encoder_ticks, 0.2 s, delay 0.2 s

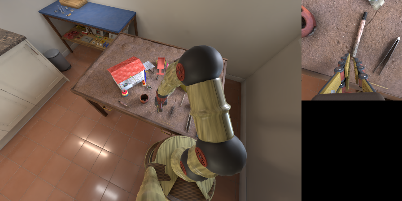R joints -21 10 41 110 1 18 16, 421 151 62, 1 1 -100, 6 -100 -1, 9. Torso joints 261. Base. Head 4 62. Camera 40 198 933, 47 3 -88, 7 -100 0
1811,2164,2517,3299,2061,2251,2234,9,261,0,0,2048,2097,2754

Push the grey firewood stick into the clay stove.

1815,2165,2514,3296,2062,2256,2249,26,261,0,0,2048,2095,2752
